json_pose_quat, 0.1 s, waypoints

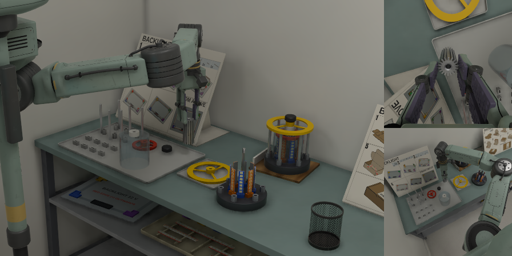R 756 -90 140, 0 0 -100, -95 30 0, 33. Camera -604 -1301 827, 70 61 -37, 67 -75 2
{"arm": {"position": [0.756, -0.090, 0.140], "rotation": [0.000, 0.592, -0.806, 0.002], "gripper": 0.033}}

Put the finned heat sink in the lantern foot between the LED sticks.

{"arm": {"position": [0.719, -0.189, 0.193], "rotation": [0.001, 0.591, -0.807, 0.002], "gripper": 0.024}}
